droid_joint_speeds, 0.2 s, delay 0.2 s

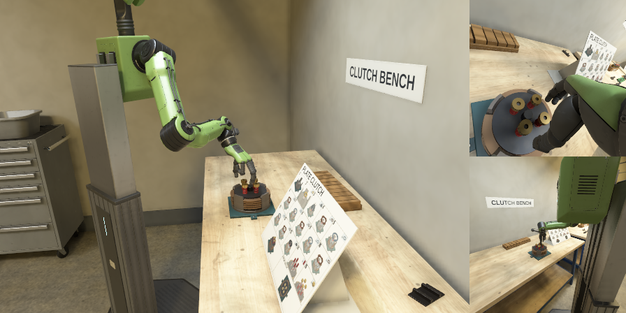R joints -30 40 123 -100 110, 250 -409 137, 1 1 -100, -3 -100 -1, 72, tips 15 5 124, 24 89 125, 6 94 125, -10 40 66. Torso joints 931. Base. Camera -658 -1279 646, 67 67 -32, 70 -71 -5

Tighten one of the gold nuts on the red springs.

[-0.07, 0.02, 0.05, 0.37, -0.36, 0.63, 0.000, 0.025, 0.000, 0.000, -0.041, 0.000, 0.000, -0.039, 0.000, 0.000, 0.000, 0.000, 0.000, 0.000, 0.000, 0.00]
